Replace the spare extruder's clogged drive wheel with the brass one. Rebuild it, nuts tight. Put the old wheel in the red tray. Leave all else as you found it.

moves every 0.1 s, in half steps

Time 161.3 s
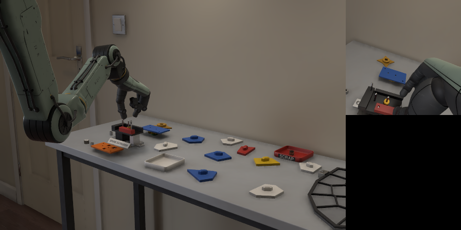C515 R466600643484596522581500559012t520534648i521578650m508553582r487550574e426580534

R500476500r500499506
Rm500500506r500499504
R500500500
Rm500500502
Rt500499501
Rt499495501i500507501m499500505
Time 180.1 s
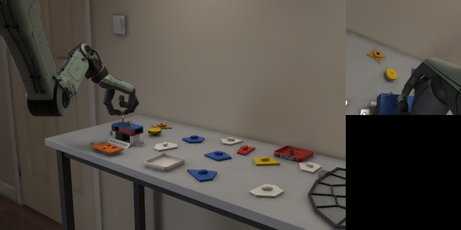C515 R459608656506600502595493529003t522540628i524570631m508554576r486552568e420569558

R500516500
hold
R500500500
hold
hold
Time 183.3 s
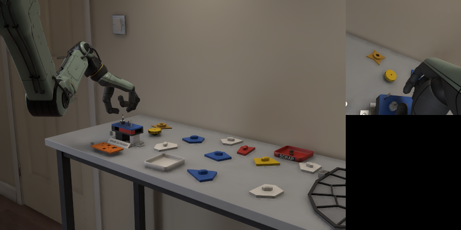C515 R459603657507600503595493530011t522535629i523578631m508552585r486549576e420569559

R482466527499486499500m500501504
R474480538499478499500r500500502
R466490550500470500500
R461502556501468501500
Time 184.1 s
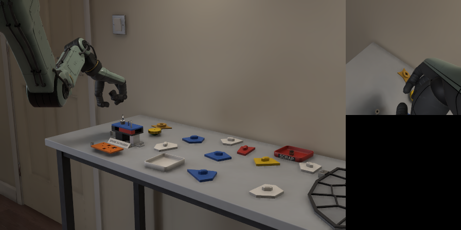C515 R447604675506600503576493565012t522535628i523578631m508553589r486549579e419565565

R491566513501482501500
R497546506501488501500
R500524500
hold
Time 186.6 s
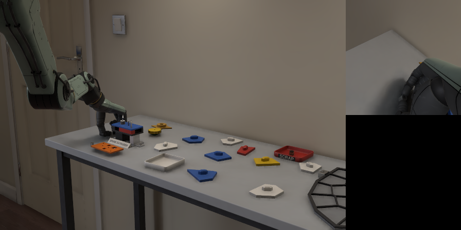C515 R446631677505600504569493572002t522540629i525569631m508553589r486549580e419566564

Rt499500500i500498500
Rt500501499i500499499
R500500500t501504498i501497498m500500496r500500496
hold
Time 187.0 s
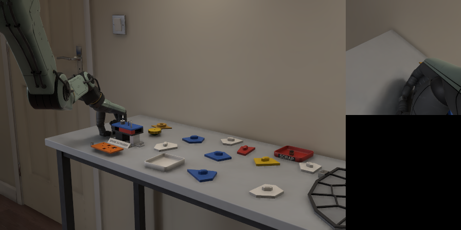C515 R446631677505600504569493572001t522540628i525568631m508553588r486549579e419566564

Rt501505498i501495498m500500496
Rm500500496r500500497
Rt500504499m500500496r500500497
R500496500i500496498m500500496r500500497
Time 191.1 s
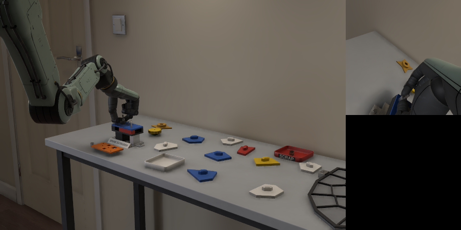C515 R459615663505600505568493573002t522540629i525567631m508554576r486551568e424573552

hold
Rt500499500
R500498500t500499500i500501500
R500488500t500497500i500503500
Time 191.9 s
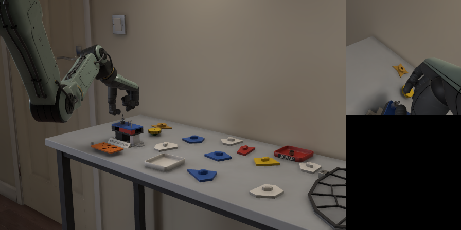C515 R459605663505600505568493573015t522531629i523578630m508552585r486549575e424572553

R488452489t500504500m500500505
R469464472m500500504r500500503
R448476453
R434488441m500500501r500500501
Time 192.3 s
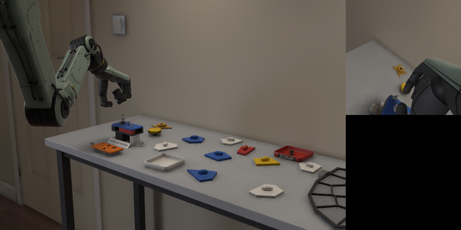C515 R450598656505600505568493573012t522534629i523578631m508552589r486548579e421574550

R428500436
R433518440
R443534449
R457556464
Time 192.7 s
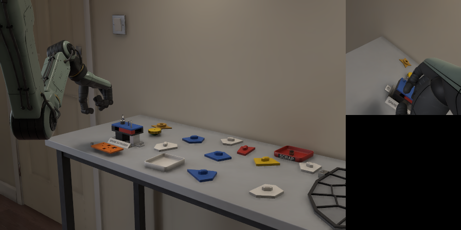C515 R436603644505600505568492573011t522535629i523578631m508552589r486548579e416579537

R473570476
R485562487
R496544496
R500522500
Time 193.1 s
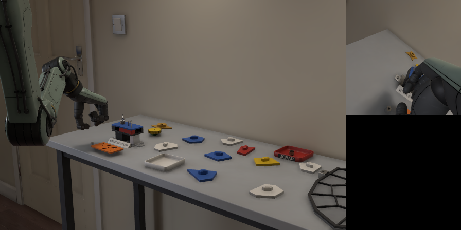C515 R433614642505600505568493573011t522535629i523578631m508552589r486548580e415581531

R500506500
hold
hold
R500516497500502500500
R500534497
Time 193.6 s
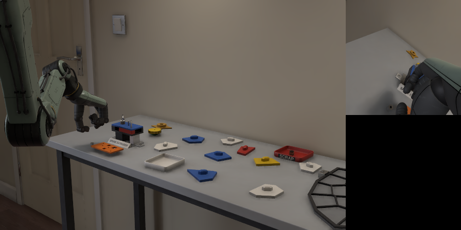C515 R433616642505600505569493572011t522535629i523578631m508552589r486548580e415581530

R499546499
R499550499
R499542499
R500530500
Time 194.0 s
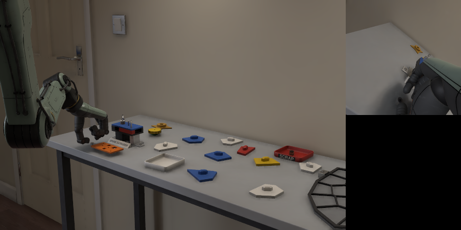C515 R433627641505600504569493572011t522535629i523578631m508552589r486548580e415582528

R500524500
R500522500
R500514500
hold
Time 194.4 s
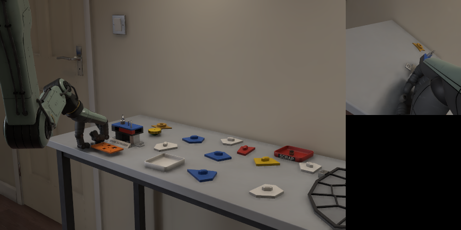C515 R433631642505600505569493572011t522535629i523578631m508552589r486548580e415582528

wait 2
R501500501t500503500i500496500
R503500503t500504500i501495500
Rt500504500i501495500
Ri501495500
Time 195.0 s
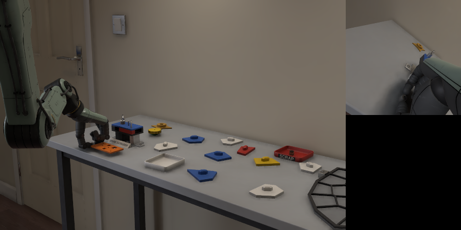C515 R434631642505600505569493572006t522538629i524574631m508552589r486548580e415582528

Rt500502500i500495500
Ri500495500
Rt499502500i500495500
Rt499500500i500498500
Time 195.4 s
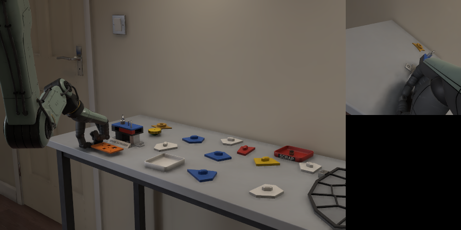C515 R434631642505600505569493572002t522540629i524569631m508552589r486548580e415582528

Rt500501499i500499499
Rt501504497i501497497m500500497r500500497
Rm500500496r500500496
Rt501505498i501495498
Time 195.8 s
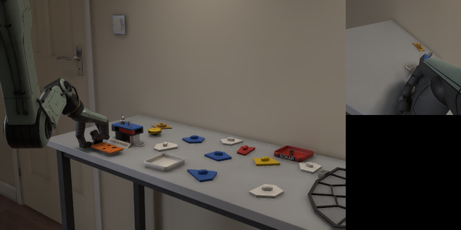C515 R434631642505600505569493572000t522541628i525568630m508552587r486548577e415582528

Rm500500496r500500496
Rm500500496
R500496500m500500496r500500497
R500484500m500500496r500501497
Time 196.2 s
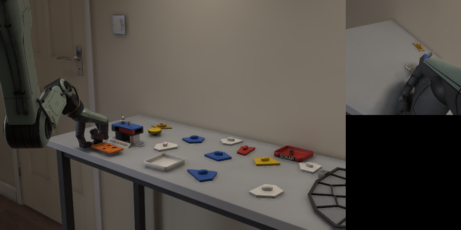C515 R434631642505600505569493572000t522541628i525567630m508552582r486548573e415582528

R500466500
R501442501m500500496r500501497
R506420500
R514406499m500501497r500501497
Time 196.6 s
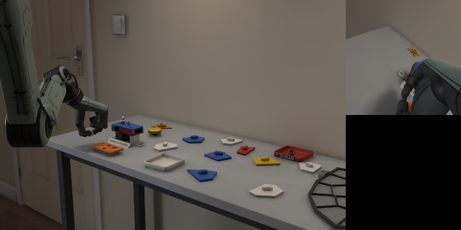C515 R434618642505600505569493572000t522541628i525567630m508552578r486549570e415582530

R524404500500498500500
R541414502
R558432504t501504499m500501499r500502499
R578460503
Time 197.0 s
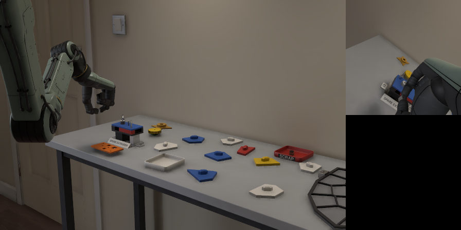C515 R443600642505600505568493573000t522541628i525567630m508553576r486551567e417580535

R591484504
R596504503
R591514504
R565526502
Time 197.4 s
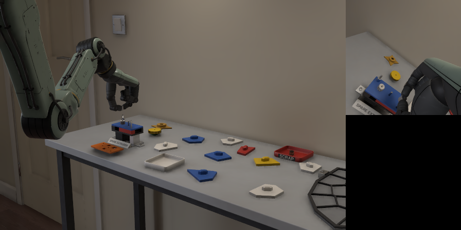C515 R463599642504600505568493573001t523541628i525567630m508554575r486552567e424579538

R537536501
R514536499
R503528500
R500516500
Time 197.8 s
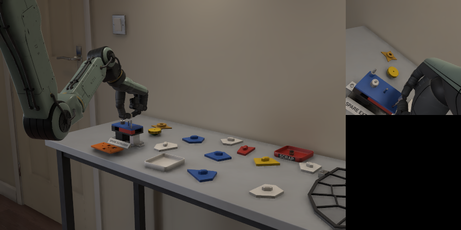C515 R469606642504600505568493573001t523541628i525567630m508554575r486552567e425579536

hold
hold
hold
R500502500
R501506499
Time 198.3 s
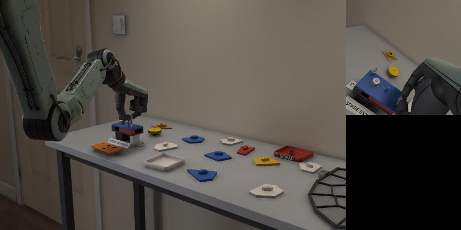C515 R469607642505600505568493573001t523541628i525567630m508554575r486552567e425579536

R501508499
R500506500
R500504500
hold
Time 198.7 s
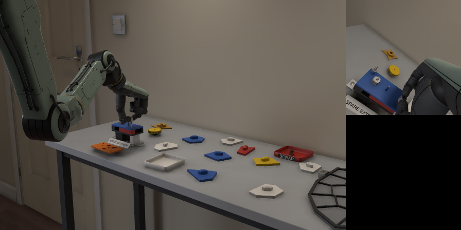C515 R469609642505600505568493573001t523541628i525567630m508554575r486552567e425579535

hold
hold
R500508500
R500516500
R500520500
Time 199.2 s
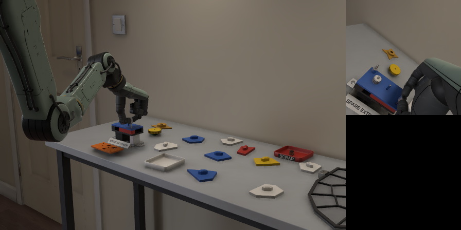C515 R469610642505600505568493573001t523541628i525567630m508554575r486552567e425580535

R500520500
R499518499
R500514500
R500508500
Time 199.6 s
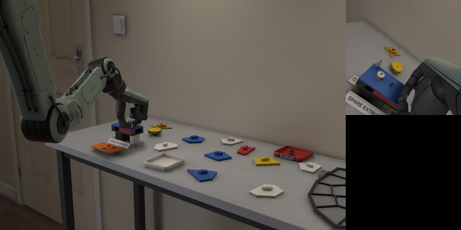C515 R469614642505600505568493573001t523541628i525567630m508554575r486552567e424580534

hold
hold
R500500500
Rt501503499i500497499
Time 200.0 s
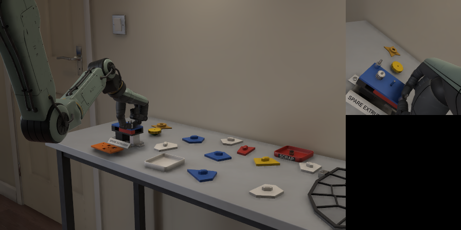C515 R469615642505600505568493573001t523541628i525567630m508554575r486552567e424580534

Rt500501500i500499500
R500500500500498500500t500499500i500501500
hold
R500500500500500500500i500501499
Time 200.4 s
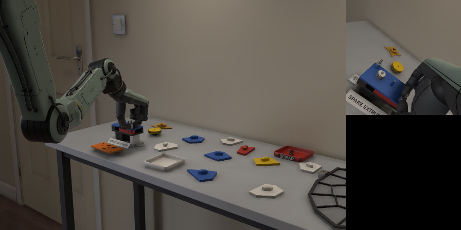C515 R469615642505600505568493573003t523539629i525568631m508554575r486552567e424580534

Rt500499500
R500496500t500497500i500503500
R500486500t500494500i499508500m500499504r500498504
R500472500t500496500i499507500m500498508r500497507
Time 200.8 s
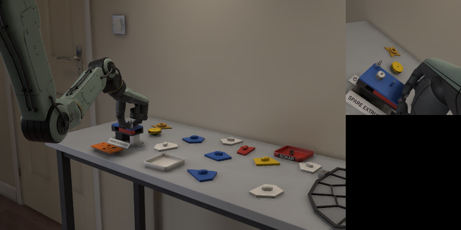C515 R469614642505600505568493573007t523537629i524572630m508554576r486552568e424580534

R500452500t500499500i499504500m500498509r500497509
R500438500t500502500m500499508r500498507
R500442500m500500506r500500505
R500454500m500501504r500500503
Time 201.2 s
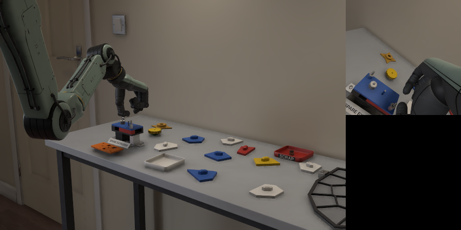C515 R469602642505600506568493573009t522536629i523576630m508552587r486548577e425579537

R500474500t500501500m500501503r500500502
hold
Rr500500501
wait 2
Rt500497505i499505507m499500505
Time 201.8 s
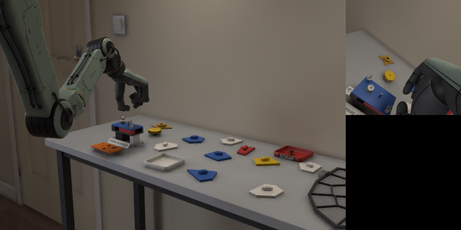C515 R469599642505600505568493573008t522537629i523576630m508553590r486548580e426578539

Rt500483516i497520517m498503524
Rt499465520i503536519m498527549
Rt499458513i504540510m499565552
Rt499467503i506526501m502563533
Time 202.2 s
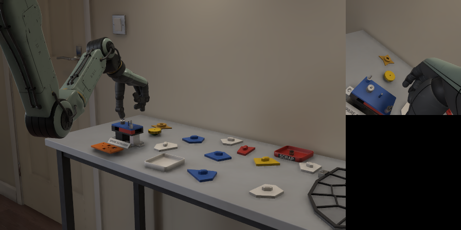C515 R469599642505600505568493573054t522512648i523606650m506564629r486548580e426578539

Rt498483498i506511498m502546510
Ri505504500m502519501
Ri503502500
Rm500503500
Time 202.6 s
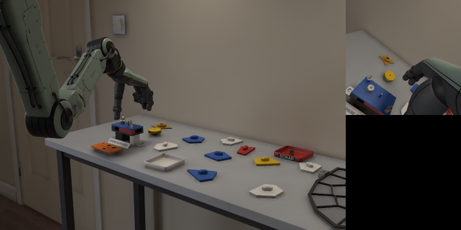C515 R469599642505600505568493573115t520488647i531625649m508625650r486548580e426578539

hold
hold
R505488510t500507502i500498501m500499500
R513480522t500510502i500495501m500495500
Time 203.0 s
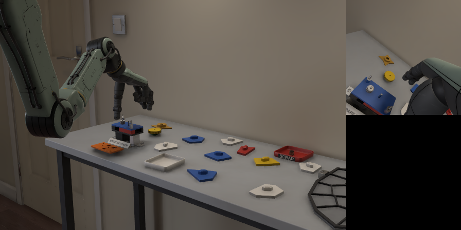C515 R469598643505600505568493573115t520489648i531625649m508625650r486548580e426578540

R524482545t500513501i500492501m500492500
R533488568499502501500t500512500i500492500m500489500
R541494580t500509499i500495498m500489500
R543500584499500501500t500509500m500489500
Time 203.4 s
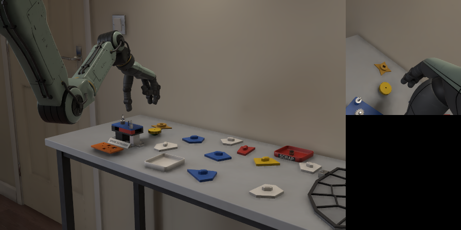C515 R476595656504600504569494573090t520504649i530612651m508614650r486548580e431571553

R541506580499500501500t500509500i500496499m500489500
R538516574i500494500m500489500
R529536558500500500500i500491500m500489500
R521550540t500503500i500489500m500495500
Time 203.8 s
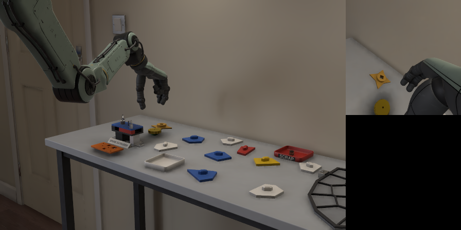C515 R485599672502600502568497573071t520513649i530605650m508600650r486548580e437561567

R511550521t500503500i500490500m500495500
R505538507503502500500t500503500i500496500
R501522499t500499500m500499500
R501508499t500506500i500497500m500497500r500500499
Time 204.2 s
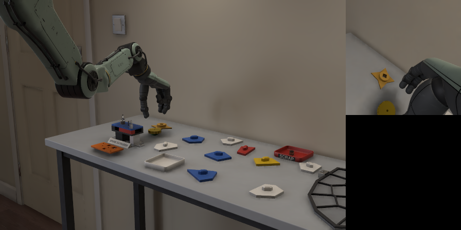C515 R486607675502600502569497572062t520515649i530597650m508596650r486548580e438559568

Rt499500500i500498500m500499500r501500500
Rt500503500m500498500r501500500
R499502499t500499500m500501500r500500501
R499516499r499500500
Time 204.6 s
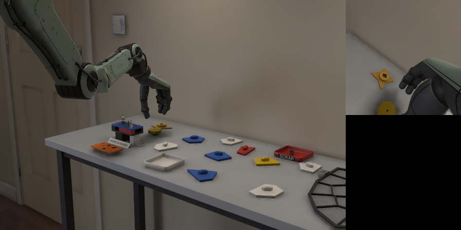C515 R486608675502600503569496572058t520517649i530595650m508594650r487548580e438560568

R500532500
R500544500
R500548500
R500542500
